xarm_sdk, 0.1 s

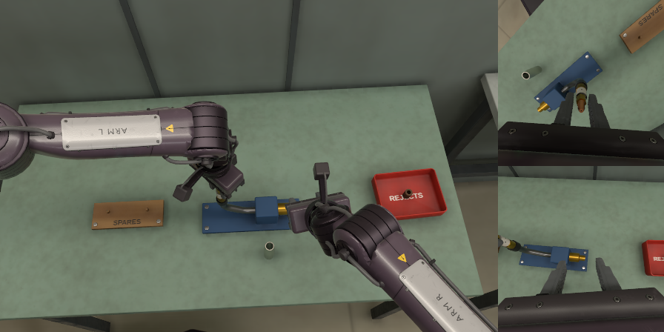R 502 -225 215, 52 22 -82, 40 -91 1, 46. L 501 -40 199, 0 0 -100, 52 85 0, 23. Base. Camera 172 -189 1052, 42 10 -90, 20 -98 -2
right.set_servo_cartesian([501.8, -224.8, 214.9, 179.6, -34.5, 24.0])
right.set_gripper_position(358)
left.set_servo_cartesian([501.4, -40.0, 198.5, -180.0, -0.2, 148.8])
left.set_gripper_position(177)
base.move(0.0, 0.0, 0.0)

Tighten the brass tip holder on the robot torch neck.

right.set_servo_cartesian([501.8, -224.7, 215.0, 179.6, -34.5, 24.0])
left.set_servo_cartesian([502.2, -39.8, 198.8, -180.0, -0.3, 164.8])
left.set_gripper_position(0)
